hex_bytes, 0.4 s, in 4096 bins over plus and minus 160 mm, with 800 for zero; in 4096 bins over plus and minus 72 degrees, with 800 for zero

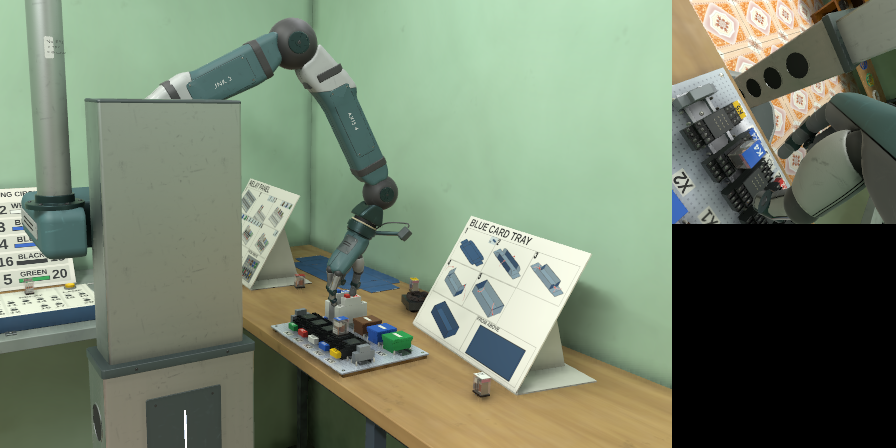R 25 430 1423, -1 95 31, -72 21 -66, 25, tips 14 19 124, 15 74 125, 6 44 68. Base. Camera 556, 0 19 98, 100 -2 0

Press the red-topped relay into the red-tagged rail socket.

5E14F08A1949782518BF28008008008008008008007EB83C800800800
